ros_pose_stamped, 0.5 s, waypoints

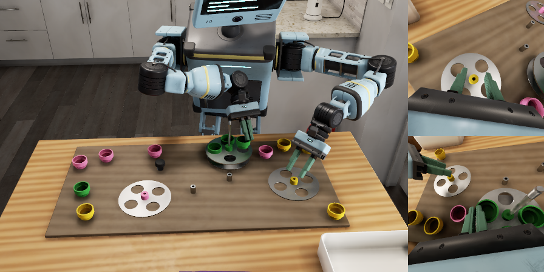R 418 95 92, 67 29 -68, 40 -92 1, 4. L 556 254 68, 50 -44 -74, -65 -76 1, 40. Base. Camera 1614 87 920, -82 -10 -57, -12 99 -1
right_pose: {position: {x: 0.4183, y: 0.0954, z: 0.0920}, orientation: {x: -0.898, y: -0.189, z: -0.391, w: 0.078}}
right_gripper: {position: 0.0042}
left_pose: {position: {x: 0.5558, y: 0.2535, z: 0.0678}, orientation: {x: 0.877, y: -0.321, z: 0.335, w: 0.130}}
left_gripper: {position: 0.0400}
base: {forward: 0.0000, left: 0.0000, turn_left: 0.000}

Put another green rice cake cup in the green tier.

right_pose: {position: {x: 0.4175, y: 0.0952, z: 0.0731}, orientation: {x: -0.899, y: -0.189, z: -0.388, w: 0.079}}
right_gripper: {position: 0.0000}
left_pose: {position: {x: 0.5558, y: 0.2535, z: 0.0679}, orientation: {x: 0.877, y: -0.321, z: 0.335, w: 0.129}}
base: {forward: -0.0001, left: -0.0002, turn_left: 0.000}
